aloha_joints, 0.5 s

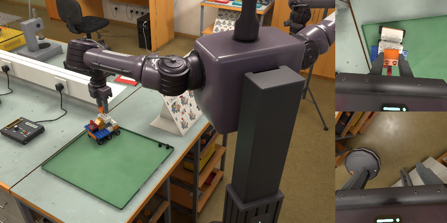R joints -5 117 -4 106 -73 23 110, 389 -474 302, 0 0 -100, 0 -100 0, 110. L joints 104 56 -125 80 -67 11 -127, 518 408 159, 0 0 -100, -88 -48 0, 30. Torso joints 814. Base. Camera -724 498 970, 78 -25 -57, -32 -95 -3
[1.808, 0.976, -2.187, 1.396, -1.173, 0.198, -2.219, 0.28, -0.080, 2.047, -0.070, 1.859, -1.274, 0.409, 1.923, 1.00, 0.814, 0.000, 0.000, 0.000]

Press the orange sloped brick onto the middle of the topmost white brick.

[1.779, 0.959, -2.200, 1.369, -1.138, 0.203, -2.282, 0.01, -0.081, 2.047, -0.070, 1.859, -1.274, 0.409, 1.924, 1.00, 0.814, 0.000, 0.000, 0.000]
